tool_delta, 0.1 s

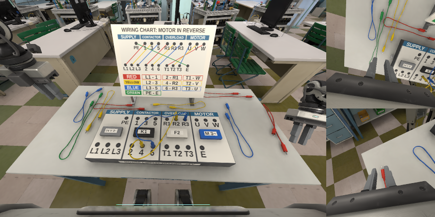R 543 420 182, -19 75 -64, -96 0 28, 21. L -400 278 295, -1 100 0, 100 1 0, 21. Base. Head 0 50. Camera 493, 0 77 64, 100 0 0

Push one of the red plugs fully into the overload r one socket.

R487501515499500501500 L500500500 E499500
